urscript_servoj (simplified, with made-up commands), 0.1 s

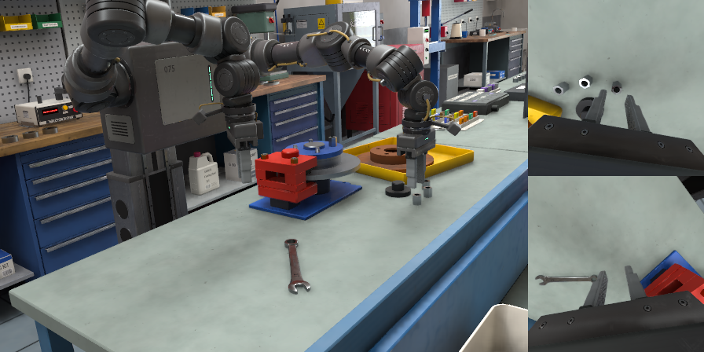R joints 117 23 -111 118 -70 18 130, 460 -160 142, 0 0 -100, -79 61 0, 32. L joints 99 2 -130 40 -71 36 -51, 688 199 60, -1 0 -100, -1 -100 0, 34. Torso joints 711. Base. Camera 1210 -950 459, -63 72 -29, 76 64 -7
right: servoj([2.0483, 0.4013, -1.9383, 2.0508, -1.2171, 0.3147, 2.2758])
right: rq_move(181)
left: servoj([1.7317, 0.0430, -2.2611, 0.6924, -1.2308, 0.6257, -0.8847])
left: rq_move(177)
set_torso([0.711])
set_base([0.000, 0.000, 0.0000])

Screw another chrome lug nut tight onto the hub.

left: servoj([1.7270, 0.0567, -2.2385, 0.7149, -1.2237, 0.5938, -0.8679])
set_base([0.000, 0.000, -0.0003])
